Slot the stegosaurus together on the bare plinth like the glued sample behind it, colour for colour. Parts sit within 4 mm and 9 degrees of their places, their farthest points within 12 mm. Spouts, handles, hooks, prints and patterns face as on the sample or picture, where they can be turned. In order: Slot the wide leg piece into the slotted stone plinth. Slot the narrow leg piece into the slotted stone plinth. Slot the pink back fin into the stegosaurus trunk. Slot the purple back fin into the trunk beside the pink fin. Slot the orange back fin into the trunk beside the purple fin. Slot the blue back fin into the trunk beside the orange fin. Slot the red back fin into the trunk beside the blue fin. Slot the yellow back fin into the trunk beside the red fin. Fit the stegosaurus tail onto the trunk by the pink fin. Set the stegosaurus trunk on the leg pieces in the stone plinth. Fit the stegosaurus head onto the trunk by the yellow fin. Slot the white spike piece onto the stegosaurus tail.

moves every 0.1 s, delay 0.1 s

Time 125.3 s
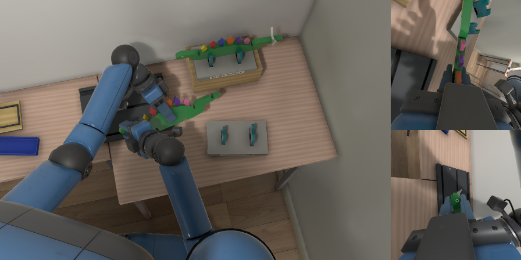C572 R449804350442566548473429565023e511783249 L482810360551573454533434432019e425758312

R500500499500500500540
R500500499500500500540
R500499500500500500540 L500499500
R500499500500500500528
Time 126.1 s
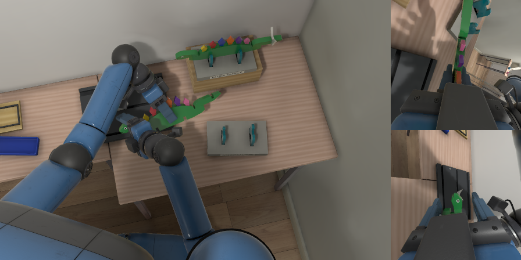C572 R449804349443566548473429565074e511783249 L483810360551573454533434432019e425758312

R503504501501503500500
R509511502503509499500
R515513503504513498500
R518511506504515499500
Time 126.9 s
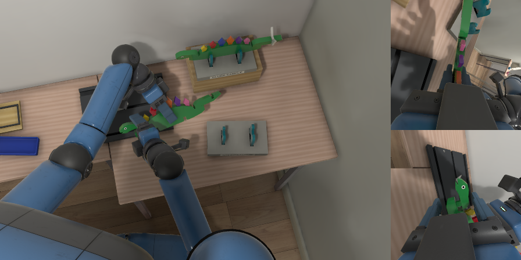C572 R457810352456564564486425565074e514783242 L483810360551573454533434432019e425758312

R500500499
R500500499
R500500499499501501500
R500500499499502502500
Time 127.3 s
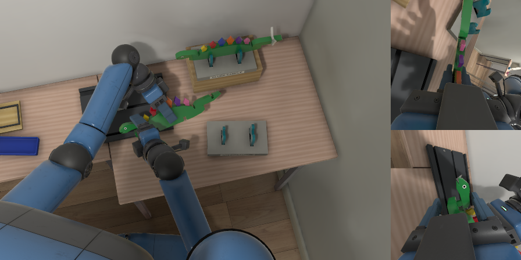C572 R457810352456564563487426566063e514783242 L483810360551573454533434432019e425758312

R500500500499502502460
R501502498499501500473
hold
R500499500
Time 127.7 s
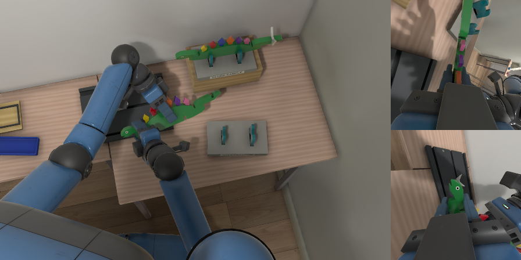C572 R457810352456564564490426567036e514783241 L483810360551573454533434432019e425758312

hold
hold
hold
R500499500501499499526
R500500499
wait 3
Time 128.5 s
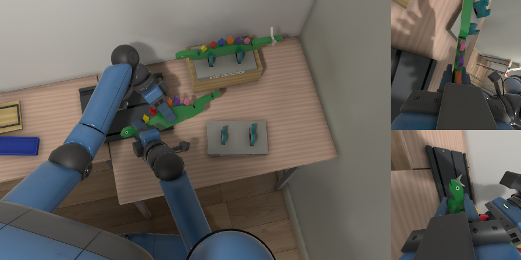C572 R457811351456564564490426567036e514783241 L483810360551573454533434432019e425758312

R500500499500500500500
hold
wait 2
R500500500
R502497497
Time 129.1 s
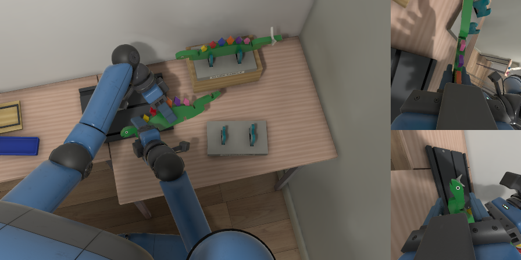C572 R457811351456563564489426566062e514783241 L483810360551573454533434432019e425758312

R505492493
R509488487
R511484483
R509486486 L498501497502501500500
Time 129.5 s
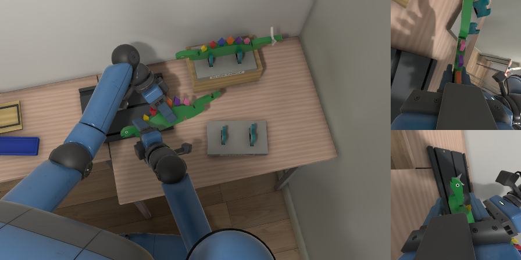C572 R460807347456564564489426566062e516782236 L482810360551573454533434432019e425758312

R504493494 L494504493503501501500
L489508487505502502500
L484511481508504502500
L479513476510505502500
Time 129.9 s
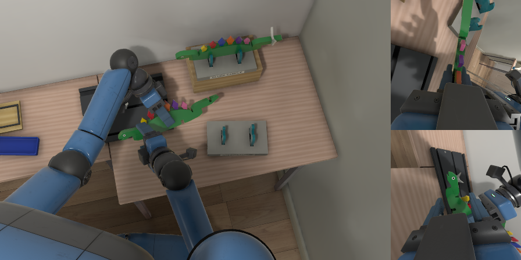C572 R462804345456563564489426566062e517782235 L480812357549576457532438428019e424762307

R500499499 L474513473511505503500
R501496501498500500500 L470512470512506503500
R502489510493500500500 L466513465515506502500
R503490525489502499468 L459512461519505501500
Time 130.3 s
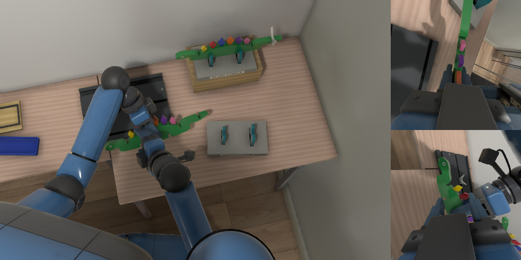C572 R460805341454565560486428568059e517782234 L470816348540584463530450418019e419772295

R501501502500501501500 L503500504503498498500
L502500502
R501499502499503500496
hold
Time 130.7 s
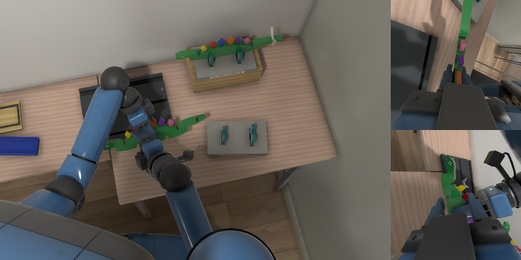C572 R459805341452566558484429568044e517782234 L469816347538585463530451418019e419772293

hold
hold
hold
hold
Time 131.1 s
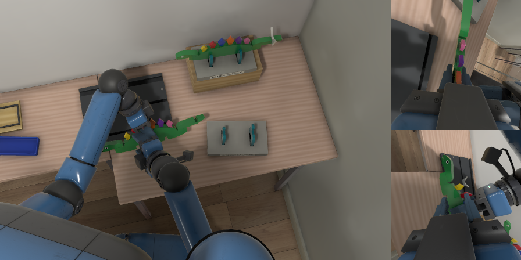C572 R459805340454567558484429569047e517782234 L469815347539585464529452417019e418772294

R503493497 L500502498500500500500
R509488489
R523482481
R532481476 L499499499501500499500
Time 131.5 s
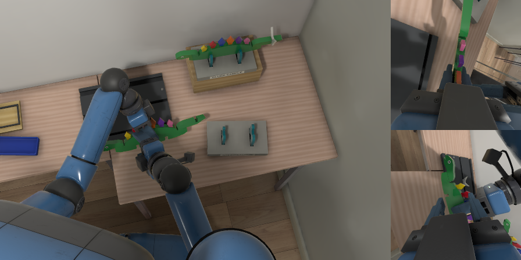C572 R462802337454567558484429569058e519781228 L469816347538585463529451418019e418772293

R522487484 L494500496503500500500
R509494496499500500500 L486502493505501500500
R508493507496500500500 L477504489508501501500
R512489516494499500468 L470506484511501501500
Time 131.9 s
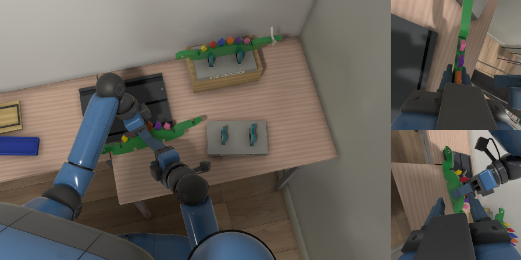C572 R470797331454567558485429569058e518779223 L466816345538586467529455415019e416774290

R506492526491499499500 L465505479513501501500
R495498533488499498500 L462503476514502502500
R487502536486498498500 L461499474515503504500
R481506537485498498500 L463495474514504504500
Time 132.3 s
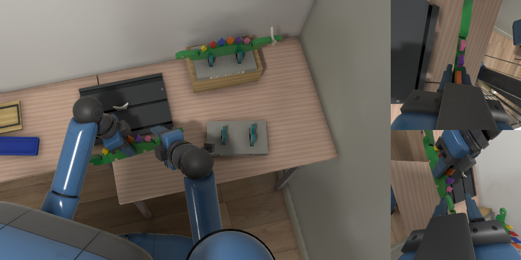C572 R472795342454575548483440578037e512783242 L451819336536592484528473408019e408781270

R477511538484499498500 L469491476512504504500
R474514537484499498500 L475489479511503504500
R474515534485498498500 L481490484509503503500
R475516530485498498500 L486492488506503502500
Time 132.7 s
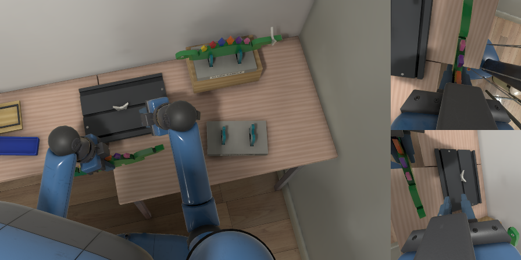C572 R461800361455586524479463591026e504778277 L435815325530596503523496403019e402783247

R476518527486499498500 L493495494503501501500
R477518524488499499500 L498498498
R479519520489499499500
R482519516489499499500
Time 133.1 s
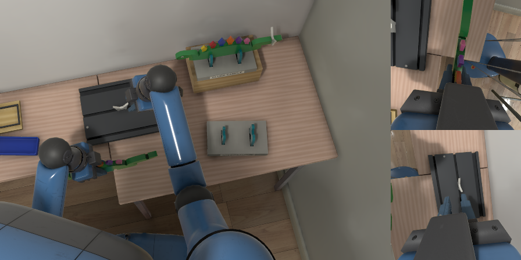C572 R451807371457590507476481595026e498771292 L433813322528596507522500402019e402783244

R485518512491499499500
R489517508493499499500
R494516504495500499500
R498513501497500500500
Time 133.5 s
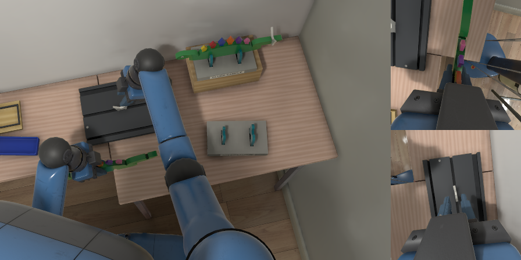C572 R444816377459591491474497597026e492759307 L433813322528596506522500402019e402783244

R500508499499500500500
R500502500
hold
hold
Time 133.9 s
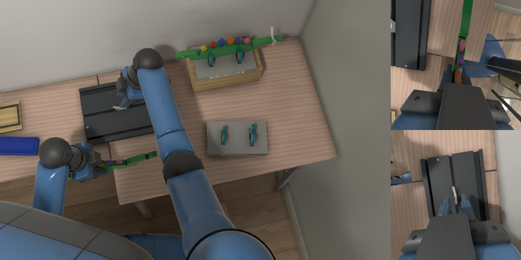C572 R443819378459591490474499597026e492758308 L433813322528596506522500402019e402783244

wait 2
R501500499 L501500499
hold
R501500499
hold
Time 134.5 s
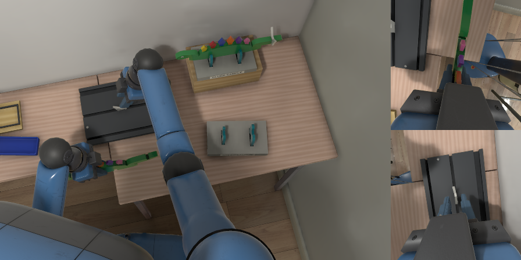C572 R444819377459591490474499597026e492758307 L433813322528596506522500402019e402783244

hold
R499511499499502500500
R499522498499504500500
R500522498
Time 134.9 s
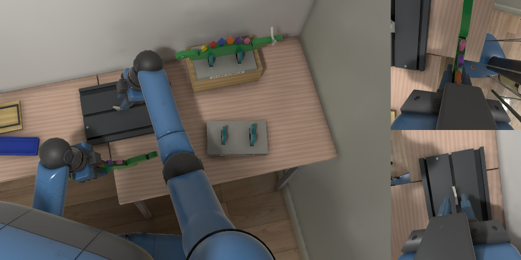C572 R444823377459590490476500597026e492758307 L433813322528596506522500402019e402783244

R500516499500501499474
R500508500
R500503500
hold
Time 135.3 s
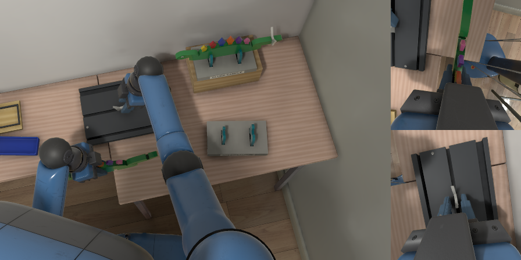C572 R443829377459591491478500598012e492758308 L433813322528596506522500402019e402783244

hold
hold
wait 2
R500491500500501500500
R501483500501502500500
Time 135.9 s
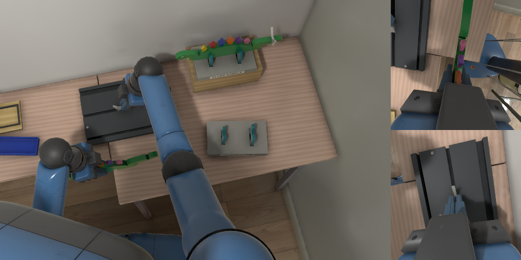C572 R444828377459591491478500598006e492758307 L433813322528596506522500402019e402783244

R505478501503505500500
R509475502504509500500
R514471503504512500500 L500499500
R519467503505514500500
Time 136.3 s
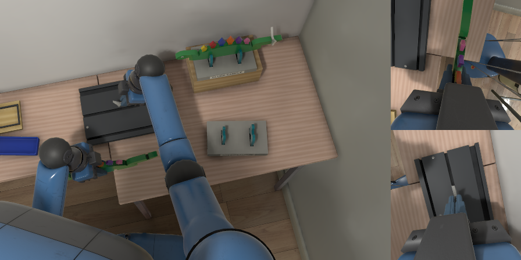C572 R446818377459591499488496599006e495765301 L433813322528596506522500402019e402783244

R523464503506515500500
R525463503506516500500
R527463502506517501500
R530464502506517501500 L502499500
